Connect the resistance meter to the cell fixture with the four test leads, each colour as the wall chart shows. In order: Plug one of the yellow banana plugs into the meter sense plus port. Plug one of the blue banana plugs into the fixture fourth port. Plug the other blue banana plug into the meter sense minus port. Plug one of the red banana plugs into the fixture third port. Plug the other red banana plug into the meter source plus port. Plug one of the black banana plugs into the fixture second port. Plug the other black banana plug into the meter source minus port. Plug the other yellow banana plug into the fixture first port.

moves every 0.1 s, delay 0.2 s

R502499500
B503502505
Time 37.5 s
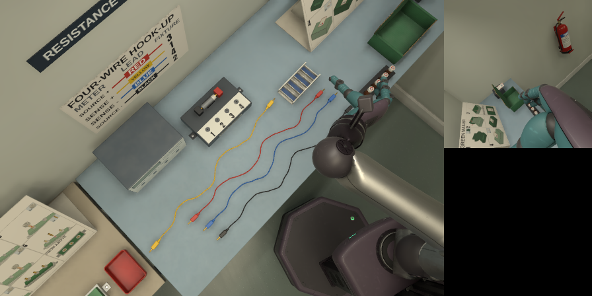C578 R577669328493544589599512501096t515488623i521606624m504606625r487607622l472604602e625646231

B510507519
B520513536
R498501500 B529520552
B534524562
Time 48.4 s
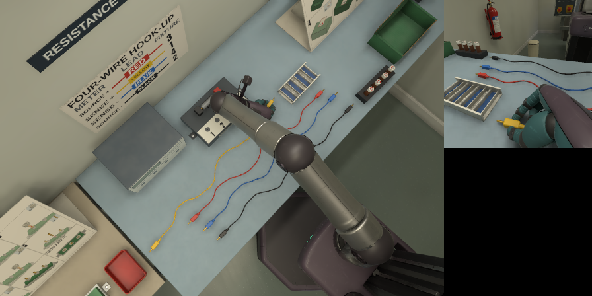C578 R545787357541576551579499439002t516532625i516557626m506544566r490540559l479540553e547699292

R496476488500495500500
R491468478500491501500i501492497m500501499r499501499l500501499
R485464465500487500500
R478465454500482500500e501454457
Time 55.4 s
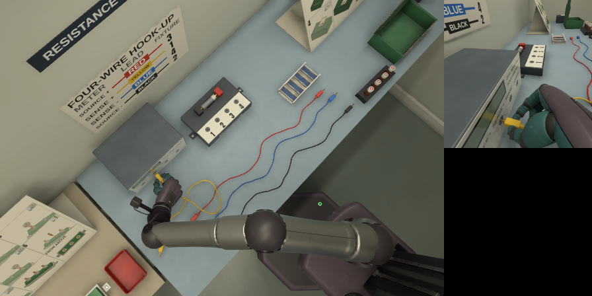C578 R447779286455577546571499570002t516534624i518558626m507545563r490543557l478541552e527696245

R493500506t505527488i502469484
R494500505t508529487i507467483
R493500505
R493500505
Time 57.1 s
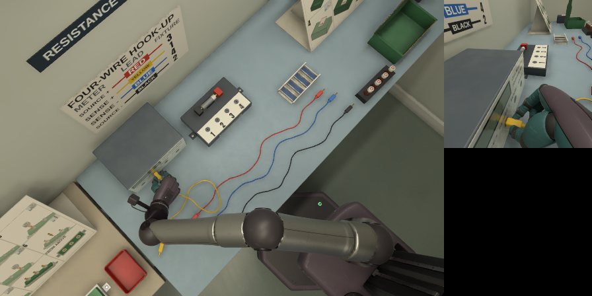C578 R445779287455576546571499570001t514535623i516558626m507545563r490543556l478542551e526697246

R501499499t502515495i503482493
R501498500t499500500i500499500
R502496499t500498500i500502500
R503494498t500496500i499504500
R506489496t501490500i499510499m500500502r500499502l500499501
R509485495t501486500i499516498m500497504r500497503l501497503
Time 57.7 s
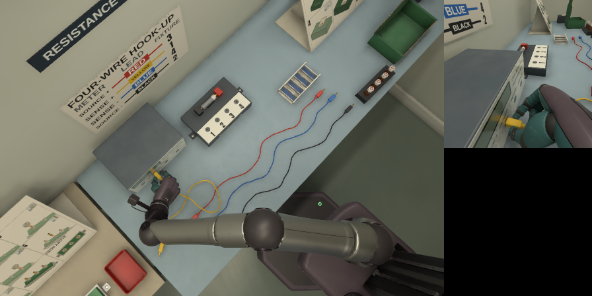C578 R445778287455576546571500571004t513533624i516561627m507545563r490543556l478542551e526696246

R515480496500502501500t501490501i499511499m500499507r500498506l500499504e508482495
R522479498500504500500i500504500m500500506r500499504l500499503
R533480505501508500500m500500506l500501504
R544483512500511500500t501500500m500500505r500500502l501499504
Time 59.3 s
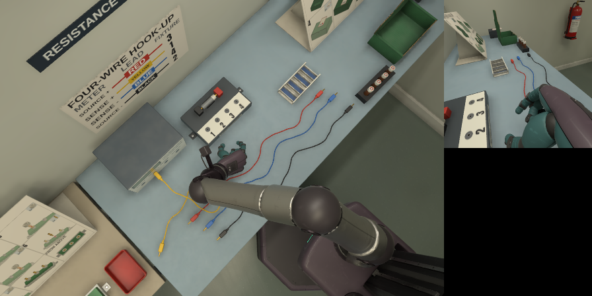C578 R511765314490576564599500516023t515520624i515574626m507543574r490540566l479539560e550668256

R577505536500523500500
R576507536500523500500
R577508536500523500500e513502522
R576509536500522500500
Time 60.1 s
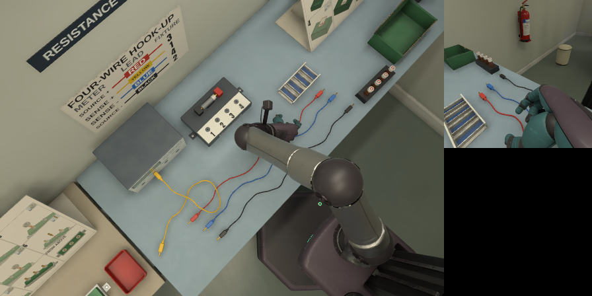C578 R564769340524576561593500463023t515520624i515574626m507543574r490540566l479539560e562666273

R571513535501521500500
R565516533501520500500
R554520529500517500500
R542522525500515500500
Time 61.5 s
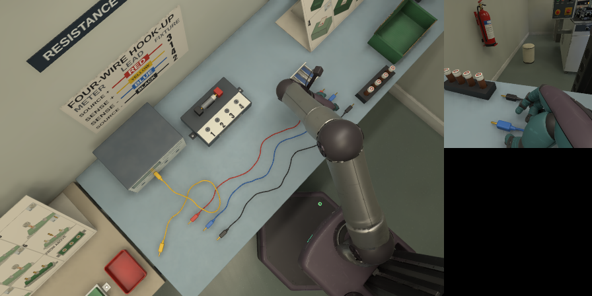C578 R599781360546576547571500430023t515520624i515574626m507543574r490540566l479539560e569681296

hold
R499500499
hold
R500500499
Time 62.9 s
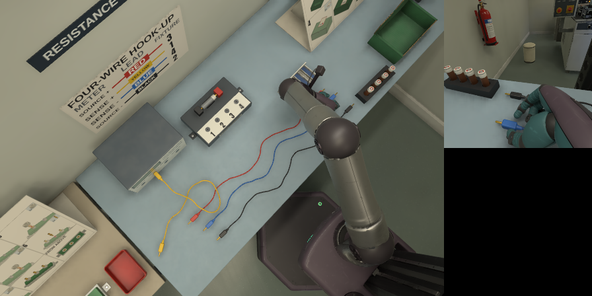C578 R603786363546575547571500430006t516531624i516561624m506543573r490540565l479539559e569684299

R502503500
hold
Ri500501500
hold
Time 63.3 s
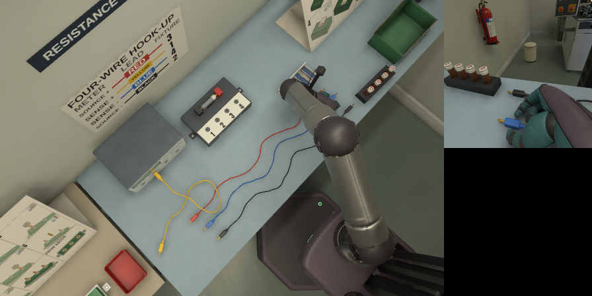C578 R603787364546575547572500430012t516527624i515566625m507543574r490540566l478539560e569685300

Rt499500500
hold
Rt499505500i500495500
hold
R501499499t499505500i500495500
Rt499505500i500494500
Rt499505500i501495500
Rt500505500i501494500
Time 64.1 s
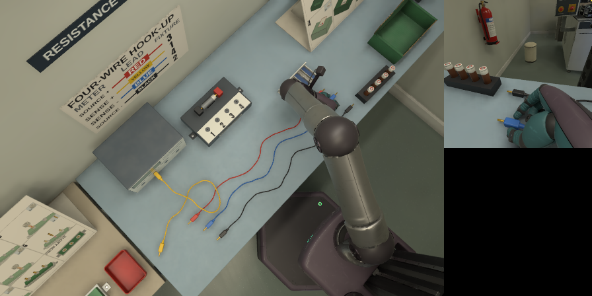C578 R603787364546575547572500431006t516531625i515561626m507543574r490540566l478539560e569685300

Rt500505498i501495498r500500499
Rt501511496i502489496m500500498r500500497l501500498
Rt501515494i502485494m500500497
Rt500510497i501491497m500500497r500500497l501500497
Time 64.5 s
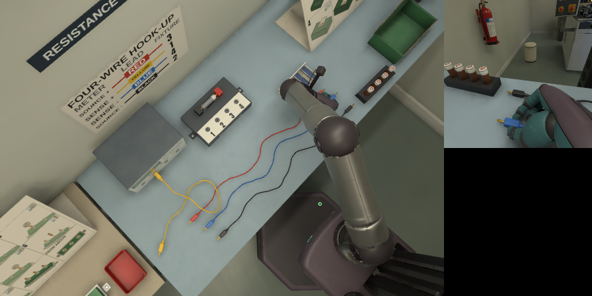C578 R604787364546575547572500430002t516533625i516558626m506543574r490540566l478539560e569685300

Rt500507498i501493497m500500497r500500497
Rm500500497r500500497l501500497
Rm500500497r500500497
Rt501507498i501492498m500500497r500500497l500500498
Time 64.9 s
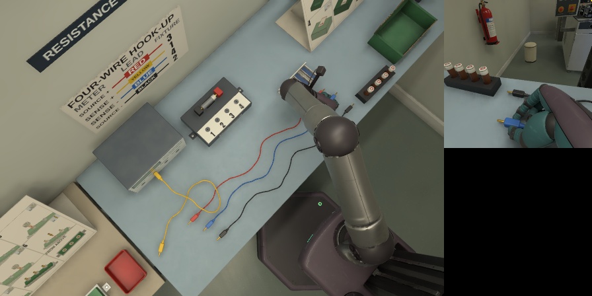C578 R604787364546575547572500430002t515534624i516558625m507544570r490540562l479539556e569685300

R500499499
R500495499m500500497r500501498l500501498
R499490499500499499500
R496483498498497499500
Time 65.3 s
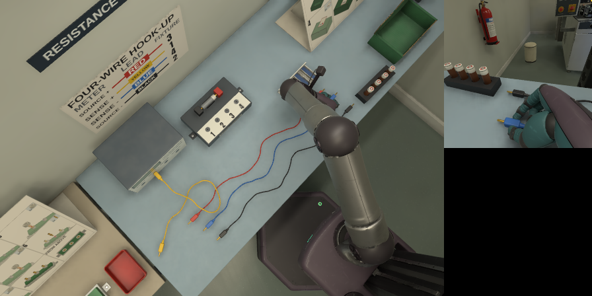C578 R604787364546575547572500430002t515534624i516558626m507544567r490540559l479539554e569685299

R492478496496493498500m500501498r499501499l500501499
R485476494493488496500
R479478491490483494500
R473480488487478492500r500502499
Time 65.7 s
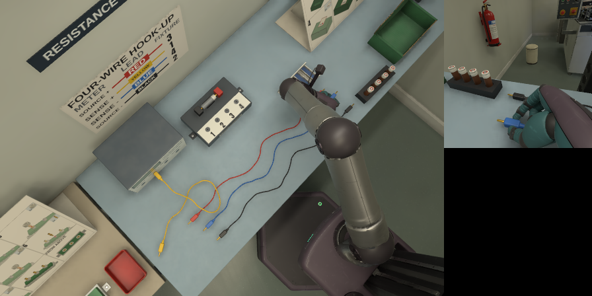C578 R602782363545576547575497434002t515534624i516558626m507544564r490541557l479541552e569681296

R468482487485475491500
R465483486483473490500
R464484486482472489500
R464485485482471489500
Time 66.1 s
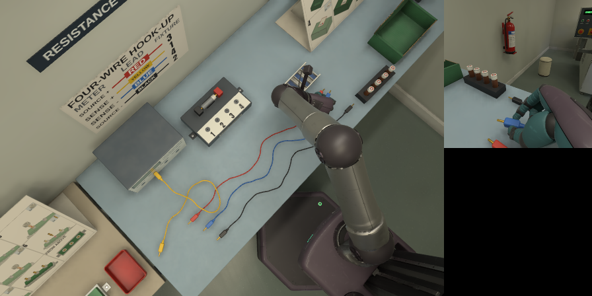C578 R593776359540579547588482455003t515534624i516558626m507545563r490543556l478541552e566676289

R463485486482470489500t501508498
R464485486482470490500t501507498
R463486486482471490500
R463486486482471490500
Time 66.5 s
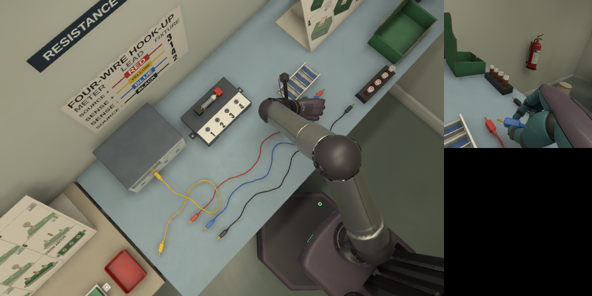C578 R581771355536583543593465491003t515534624i516558626m507545563r490543556l478541552e564671282

R462487485482471490500t501508498e498486478
R463488486483471489500e500487479
R462490485483470489500e501488481
R461491485483471489500
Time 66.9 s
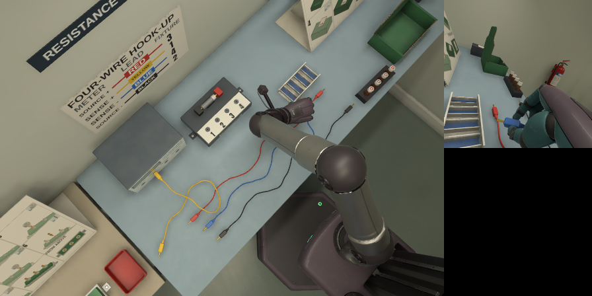C578 R568767350532587536585456529003t516534624i516558626m507545563r490543556l478541552e564666275

R461492485484471488500
R460492485486471486500
R461493485488471485500
R461493484489471483500
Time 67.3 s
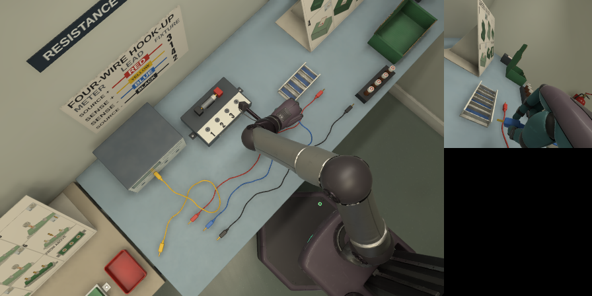C578 R556764345534589531564455562003t516534624i516558626m507545563r490543556l478541552e565663270

R461494485491471482500
R460494487492471481500
R461494490493471481500
R463495496493470481500
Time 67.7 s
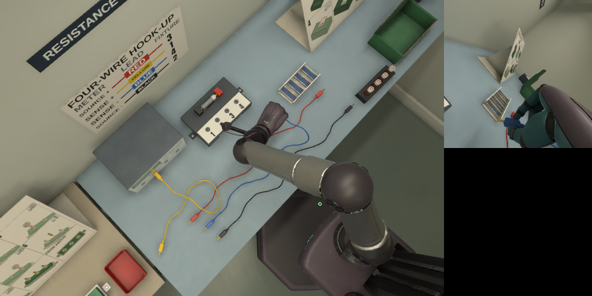C578 R543762339541585532531454583003t516534624i516558626m507545563r490543556l478541552e563662267

R466497504494470481500
R468498513494470481500i501492497
R470499520494471480500t502510497i502490496
R471500525493471480500t502512496i502488496
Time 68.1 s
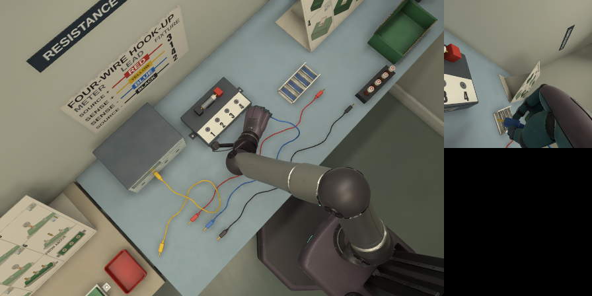C578 R531760339547578541491458590003t516534624i516558626m507545563r490543556l478541552e562663265

R472501528493471481500t501514496i502487496l500501499
R473501529493471481500t501515495i502486495m500500499
R476502528494471482500t501516494i503484493
R479506525494473483500
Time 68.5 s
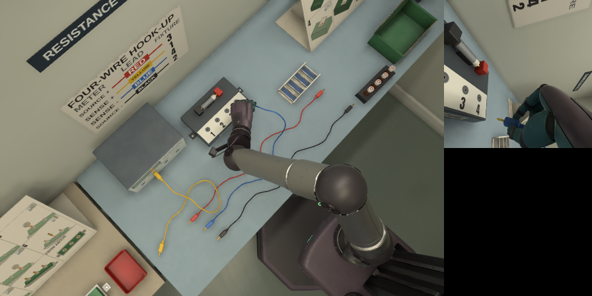C578 R520760347549571551454471584002t517534624i516558626m507545563r490543556l478542551e562664268

R484512520495476485500
R489517514495480488500i503484494
R494520509496484490500
R498519505497488493500
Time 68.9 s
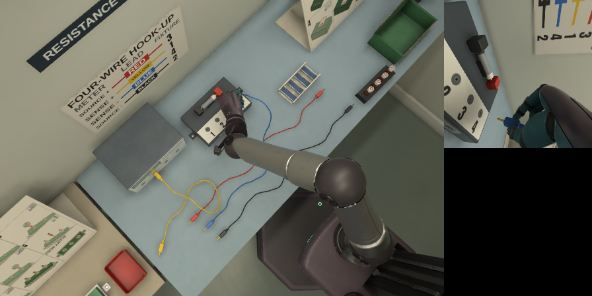C578 R513762355546565561428487568002t517534624i516557625m507545563r490543556l478542551e562666272

R499515502498492496500t500513496i501486495r500500499
R500509501499496498500t500508498i500491497
R501504500t500506499i501493498
Rm500500501
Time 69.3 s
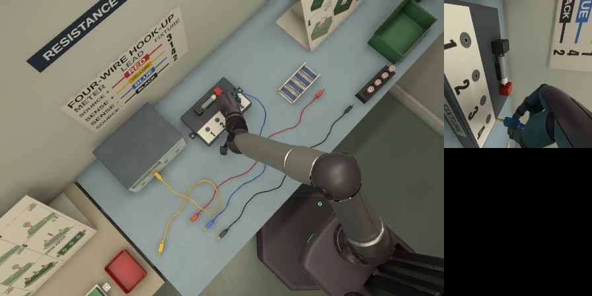C578 R511768356543563564419496558002t516534624i516558625m507545563r490543556l478542551e561668274

Rr500500501
Rl500499501
hold
hold
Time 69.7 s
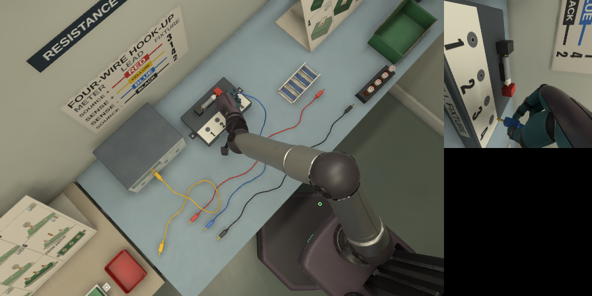C578 R511769356543563565418496558003t516533625i516558625m507545563r490543556l478542551e561668275

R501503500499500497500
R501507500498500495500
R501509500499500495500
R501508500
R502506499
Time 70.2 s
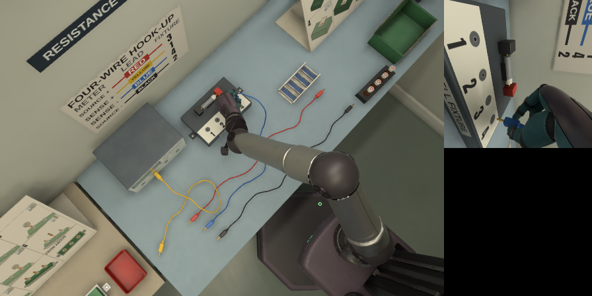C578 R511770357545563564418500558003t516533625i516558626m507545563r490543557l478541552e560669275

R501505499
hold
R501502500
hold
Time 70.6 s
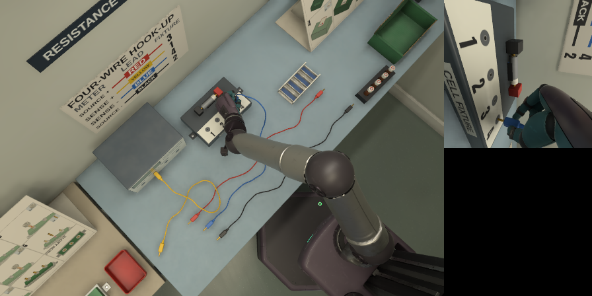C578 R512772356546562564418501558003t516533625i516558626m507545563r490543557l478541552e559670276

hold
hold
hold
R503503499t501512496i501489496l501500500
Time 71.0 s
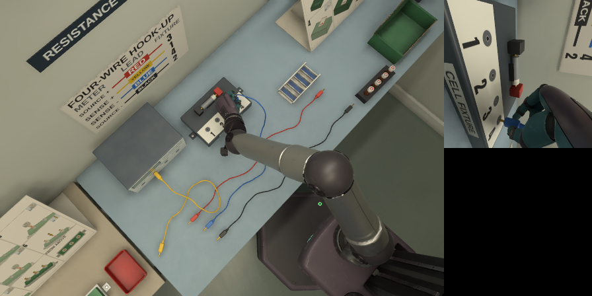C578 R512773356546562564418501558003t516533625i516558626m507545563r490543557l478541552e558671276

R504507499t502514495i502486495
R504510499t502516494i502484494
R504511499t503518493i504481492r500500499
R504511499t503521492i504478490m500500499
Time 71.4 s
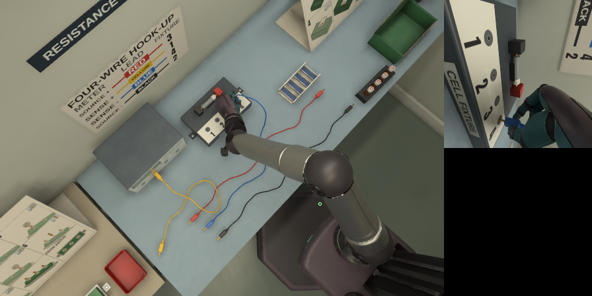C578 R512774356546561564418501558002t516534624i516558625m507545563r490543557l478541552e558671276

R505511499t503524490i504475488l500501499
R505512498t504526489i503472486
R505513498t505529487i504469484
R505512499498500499500
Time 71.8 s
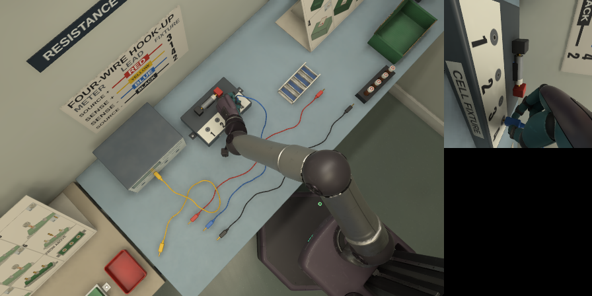C578 R512775356545561565418500558001t515535624i518558625m507545563r490543556l478542551e557672277

R505510499i506470485
hold
R505509499
Rt504529487i506469484
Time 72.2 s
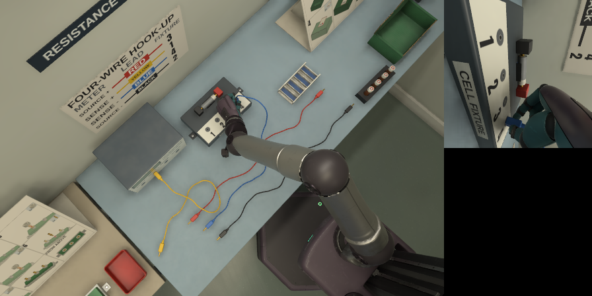C578 R512777356545561565418500557000t514536623i516558625m507545562r490543556l478542551e557673277

hold
hold
R503504499
R501501500
R501497500
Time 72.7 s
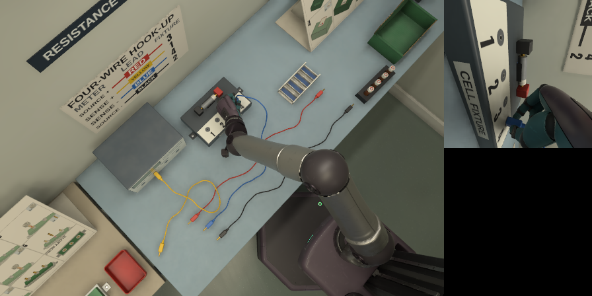C578 R512777356545561565418500557000t513536623i516559625m507545562r490543556l478542551e557673277

R501495500
R502495500
hold
hold
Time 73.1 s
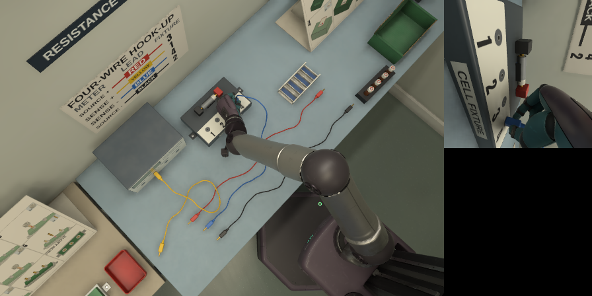C578 R512776357546562564418501558001t515536624i516558625m507545562r490543556l478542551e557672277

hold
R501498500t500515495i502484494
Rt499500500i500499500
R500497499t500498500i500502500
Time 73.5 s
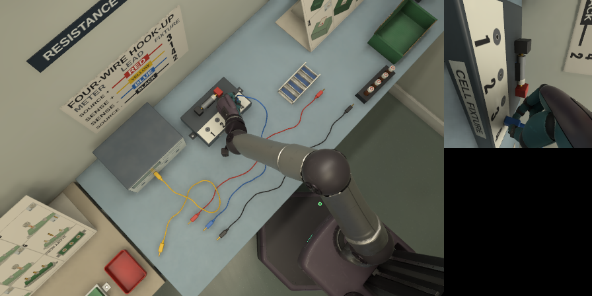C578 R512776357546562564418502558001t516536624i516558625m507545562r490543556l478542551e557672277

R499495497t500497500i500504500
R497492494t500490499i500510499m500500502r500499502l500499501
R494488491t499486500i499514500m500499507r500497503l501497503
R493483487499500501500t499489500i499510500m500499506r500498506l500499504
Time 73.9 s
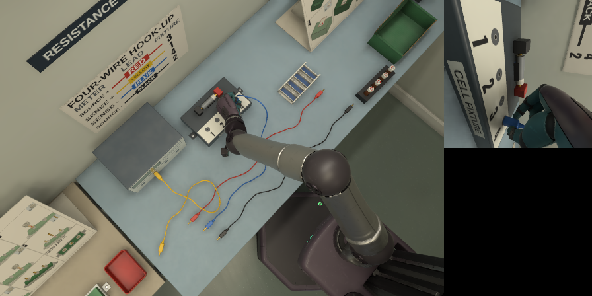C578 R512775356546562564418501558006t516532624i516562626m507545562r490543556l478542551e558671276

R492477483498500502500t499495500m499500506r500499504l500499503
R492472478495500504500t500499500m499500505r500500503l501499505
R493466473492501507500m500500505r500500502
R494461465488502511500m500500502r500500502l501500504
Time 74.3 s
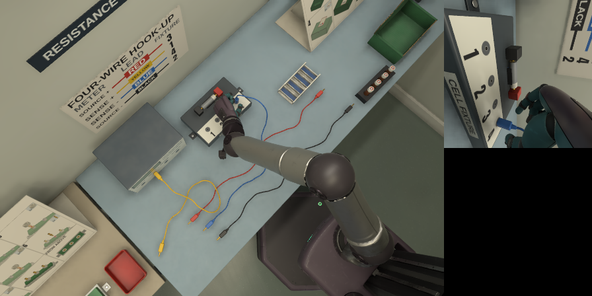C578 R509770352545563563418501558023t515520624i515574625m506544570r490540561l478540555e560667272

R495459458484502514500m500500501r500500502l500500502
R496463450480502517500m500500501r500500502
R496470444477502519500r500500502
R496484439476503520500
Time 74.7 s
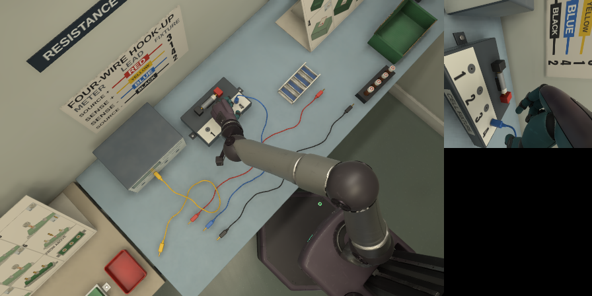C578 R507758340538576553419500559023t515520624i515574625m506544573r490540564l479539559e572657266

R496497435475503521500
R496509431475503521500
R496516430474503521500
R496520429475503521500
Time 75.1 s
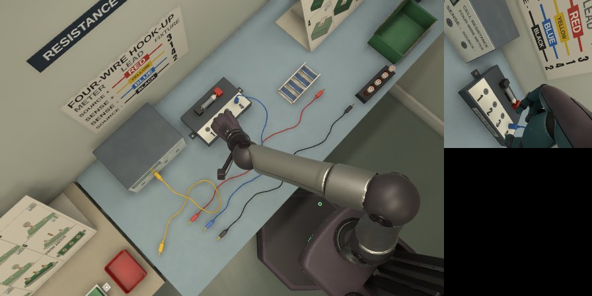C578 R505754320520593529421498561023t515520624i515574625m506543574r490540566l479539560e584651259

R496521431476503521500
R498518443480502517500
R499514458485502512500
R500510470489501509500
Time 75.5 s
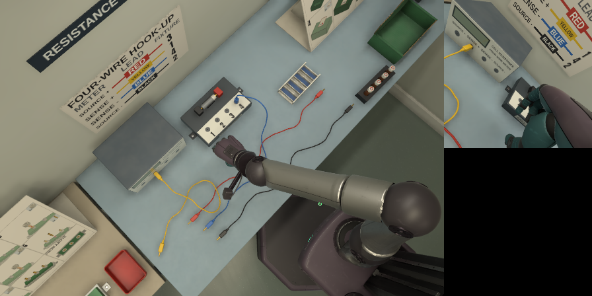C578 R503760296499600502423497564023t515520624i515574625m506543574r490540566l479539560e588649255

R500509475491501508500
R500509477492501507500
R500509476492501507500
R500509474491501507500
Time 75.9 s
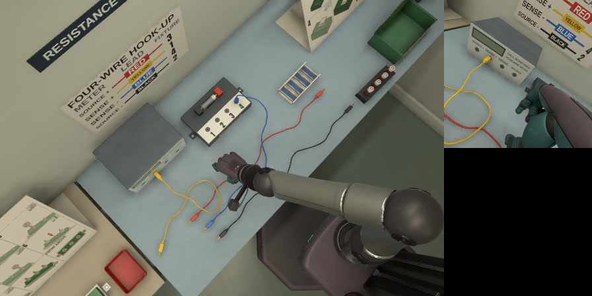C578 R502764285488599489425498566023t515520624i515574625m506543574r490540566l479539560e586649252

R499510471490501509500
R499511469489501510500
R498511468489501510500
R497515463488501512500
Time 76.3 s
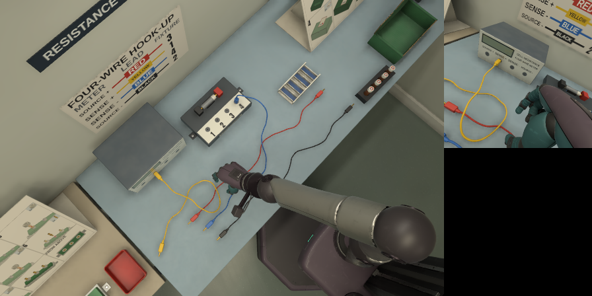C578 R501767276480596479425499567023t515520624i515574625m506543574r490540566l479539560e580649243

R495521457485502514500
R493526457485502514500
R491528463487502513500
R491526473490502510500
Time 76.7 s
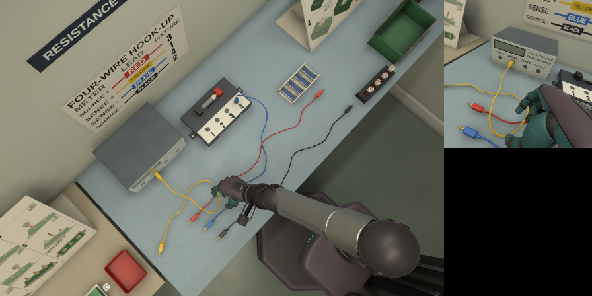C578 R500772263467588466426499568023t515520624i515574625m506543574r490540566l479539560e571652239

R493521481493501507500
R496514489495501504500
hold
hold
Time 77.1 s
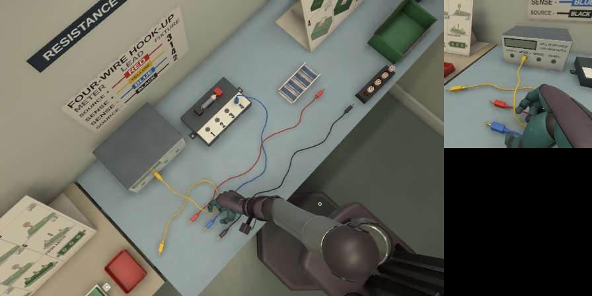C578 R496780254459580457428499569023t515520624i515574625m506543574r490540566l479539560e560658237

hold
hold
R499501497t500504500i500495500
R496504495
R493508492t500504500i500495500
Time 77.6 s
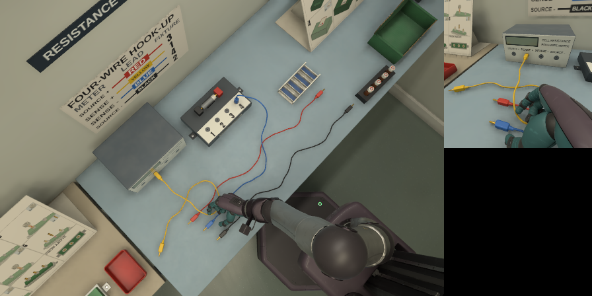C578 R496781253457579456428500570023t515520624i515574625m506543574r490540566l479539560e557660237

R491510490t500503500i500496500
R492511491t500500501i500499500
R494511493t501507499i501491498m500500499r500500499l500500499
R497510495t500502500i500499500m499500500r500500501l501500500
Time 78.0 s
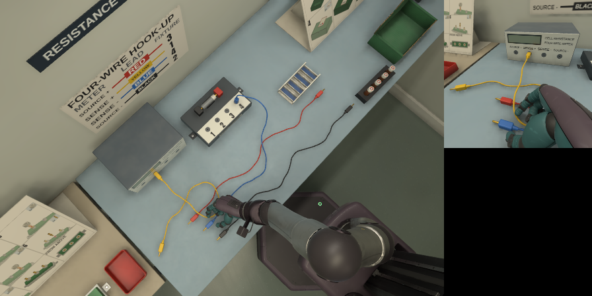C578 R493784250457579456428500569016t515525624i515568626m506543574r490540566l479539560e554662235

R498507497t501508498i501491498m500500499r500500499l500500499
Rt499498501i499503501m500500501r500500501l500500501
hold
hold
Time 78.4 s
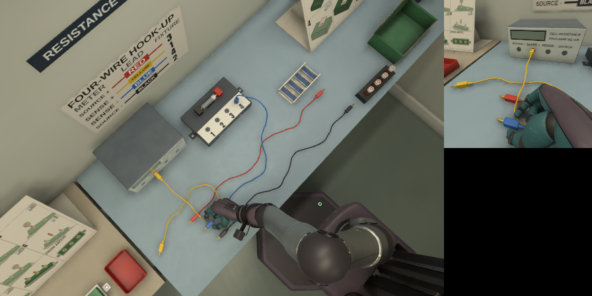C578 R492787248457579456428500570010t516529624i516564625m506543574r490540566l479539559e551665234

Ri499504500
Rt499497500i499504500
Ri499505500
Rt499496500i499504501
hold
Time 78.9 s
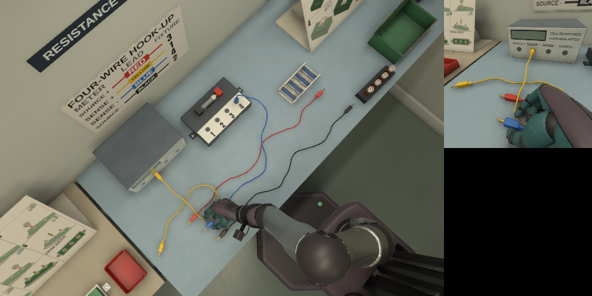C578 R492787248457579456428500569011t516528624i515566625m506543575r490540566l479539560e551665234

R502501500t498497500
Rt499503501i500498501
R501500500t499504500i500496500
R501500500t499505500i500495500
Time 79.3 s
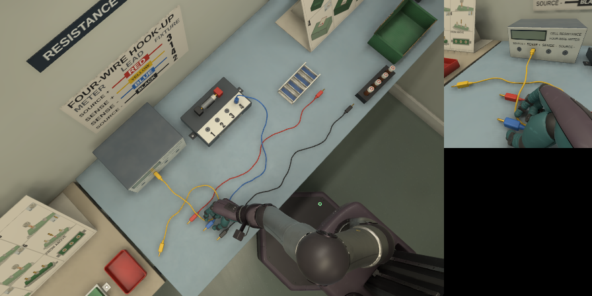C578 R492787248457579456428500569014t515526624i515566625m506543575r490540566l479539560e551665234

Rt499506500i500493500
Rt500505500
Rt500505500i500496499
Rt500504499i501492498l500500499
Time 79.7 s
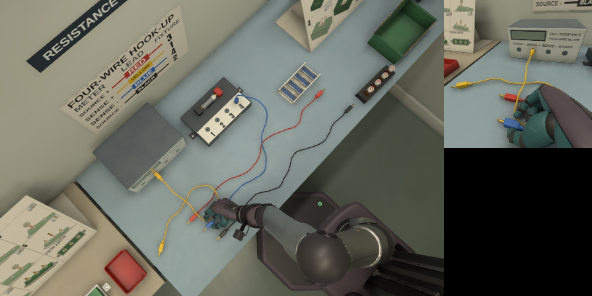C578 R491787249457579456428500570007t515531625i515563626m506543575r490540566l479539560e551665234

Rt500509497i502487496m500500498r500500498l500500498
Rt501514495i503481494m500500497r500500497l501500497
Rt501516494i503479493m500500497r500500497
Rm500500497r500500497l501501497
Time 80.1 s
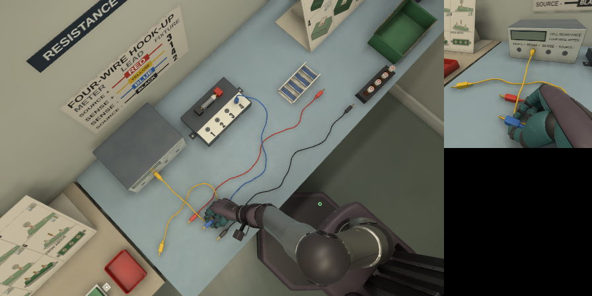C578 R491787248457579456428500570002t515535624i515561626m506544574r490540566l478539559e551665234

Rm500500497r500500497
Ri504480492m500500497r500500497l500500498
Rt501515495m500500497r500500497l500500498
hold
